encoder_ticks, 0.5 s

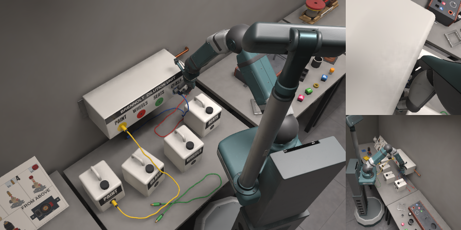R joints -21 41 107 22 100, 544 223 271, 1 64 -77, 25 -75 -62, 18, tips 17 24 106, 17 70 107, 6 44 74. Torso joints 824. Base. Camera -454 564 1469, 58 -18 -79, -30 -95 0
1804,2514,3264,2301,3191,18,17,24,106,17,70,107,6,44,74,824,0,0,2048

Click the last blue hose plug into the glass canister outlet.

1831,2445,3292,2343,3192,18,16,24,106,16,70,107,6,44,74,824,0,0,2048
